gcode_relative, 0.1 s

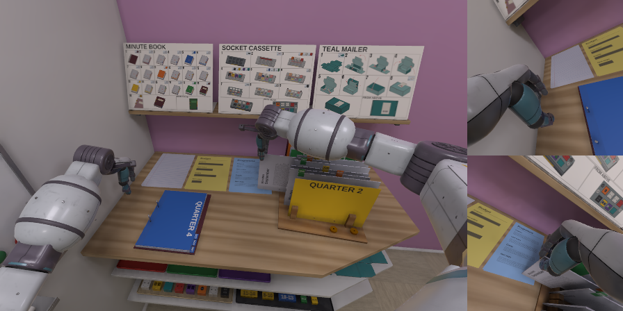R 770 -493 214, 1 0 -100, 79 -61 1, 5, tips 21 45 153, 33 70 154, 9 71 155. L 896 64 157, 6 -2 -100, -98 20 -6, 52, tips 21 -22 153, 30 -94 154, 6 -95 154. Base. Head -26 34. Camera 126 -39 734, 75 -36 -56, -44 -90 0

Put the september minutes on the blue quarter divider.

T1 G91 G1 X-6.1 Y-8.2 Z0.3 A0.0 B0.0 C0.0 S15.5
T2 G91 G1 X0.0 Y0.0 Z0.0 A0.0 B0.0 C0.0 S52.0
